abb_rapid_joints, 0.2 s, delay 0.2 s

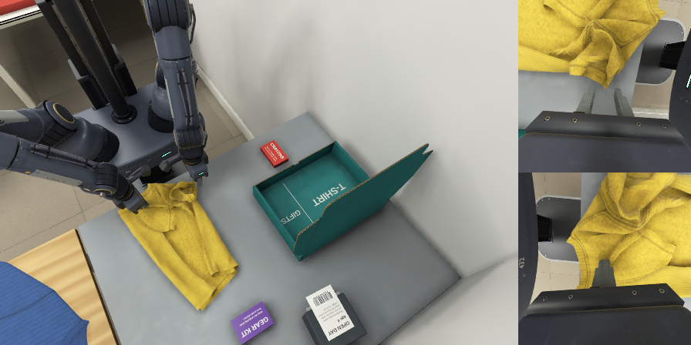R joints 2 37 20 132 -51 25 -36, 308 -79 23, -3 21 -98, 98 17 0, 0. L joints -40 34 -27 130 1 23 -74, 325 101 45, 0 -9 -100, -100 0 0, 36. Torso joints 444. Base. Camera 887 -8 985, -43 27 -86, 53 85 0
T_ROB_R: MoveAbsJ [1.8,37.4,19.9,131.9,-51.1,25.2,-36.0], vmax, fine, tool0;
T_ROB_R: g_MoveTo 0.0;
T_ROB_L: MoveAbsJ [-40.3,34.1,-26.7,129.9,0.9,23.4,-73.7], vmax, fine, tool0;
T_ROB_L: g_MoveTo 35.9;
Set_torso [444.0];
Set_base [0.0,0.0,0.0];

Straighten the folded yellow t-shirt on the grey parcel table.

T_ROB_R: MoveAbsJ [1.0,38.2,18.8,131.9,-52.2,24.2,-35.2], vmax, fine, tool0;
T_ROB_L: MoveAbsJ [-38.4,37.5,-25.1,130.0,1.5,19.8,-73.8], vmax, fine, tool0;
